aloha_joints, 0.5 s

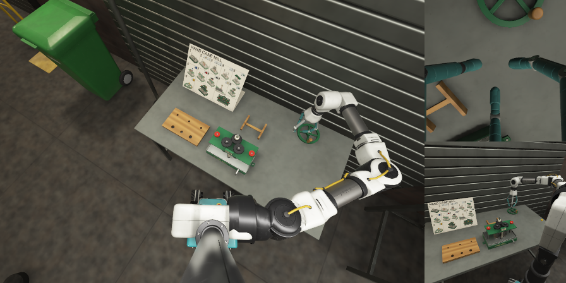R joints 78 72 -89 77 -91 80 6, 513 -500 146, -1 1 -100, -100 2 1, 44, tips 0 -28 199, 25 14 199, -25 14 199. Torso joints 467. Base. Camera 33 -10 1146, 36 2 -93, 3 -100 -1
[1.367, 1.256, -1.548, 1.337, -1.593, 1.392, 0.100, 0.25, 0.000, -0.028, 0.199, 0.025, 0.014, 0.199, -0.025, 0.014, 0.199, 0.467, 0.000, 0.000, 0.000]

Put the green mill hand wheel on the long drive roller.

[1.248, 1.147, -1.534, 0.868, -1.509, 1.281, -0.272, 0.25, 0.000, -0.028, 0.199, 0.025, 0.014, 0.199, -0.025, 0.014, 0.199, 0.467, 0.000, 0.000, 0.000]
